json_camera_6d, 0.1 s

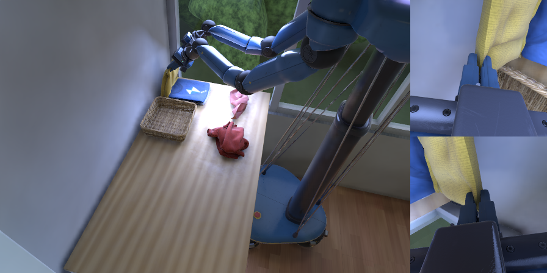R -144 -445 1480, -73 40 55, -67 -60 -44, 7. L -174 -350 1395, -68 25 68, 66 61 44, 7. Base. Camera 1036, 3 -66 -75
{"right": {"position": [-0.144, -0.445, 1.480], "rotation": [-0.155, 0.689, -0.708, -0.668, -0.602, -0.439], "gripper": 0.007}, "left": {"position": [-0.174, -0.350, 1.395], "rotation": [0.303, -0.754, 0.583, 0.665, 0.605, 0.438], "gripper": 0.007}, "base": [0.000, 0.000, 0.000]}

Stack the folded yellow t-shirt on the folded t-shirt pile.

{"right": {"position": [-0.125, -0.435, 1.485], "rotation": [-0.155, 0.689, -0.708, -0.666, -0.602, -0.441], "gripper": 0.008}, "left": {"position": [-0.155, -0.340, 1.399], "rotation": [0.302, -0.754, 0.583, 0.664, 0.605, 0.439], "gripper": 0.004}, "base": [0.000, 0.000, 0.000]}
